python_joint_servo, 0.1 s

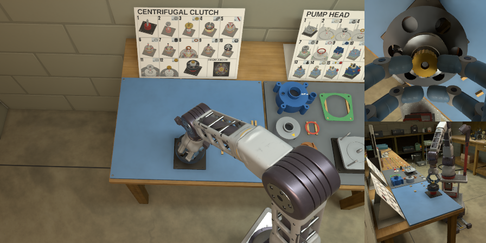R joints 13 14 122 1 44 78, 727 -98 105, 1 0 -100, -3 -100 0, 22, tips 19 -19 131, 18 19 131, -18 9 128, -18 -10 128. Torso joints 346. Base. Camera 518 217 1199, 26 -31 -92, -77 -64 0
arm.servo_j([0.231, 0.240, 2.126, 0.010, 0.762, 1.367])
arm.gripper.move(0.022)
arm.move_thumb(0.019, -0.019, 0.131)
arm.move_index(0.018, 0.019, 0.131)
arm.move_middle(-0.018, 0.009, 0.128)
arm.move_ring(-0.018, -0.010, 0.128)
torso.move(0.346)
base.move(0.000, 0.000, 0.000)

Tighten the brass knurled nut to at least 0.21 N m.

arm.servo_j([0.209, 0.239, 2.127, 0.017, 0.758, 1.873])
arm.gripper.move(0.007)
arm.move_thumb(0.018, -0.015, 0.129)
arm.move_index(0.018, 0.009, 0.126)
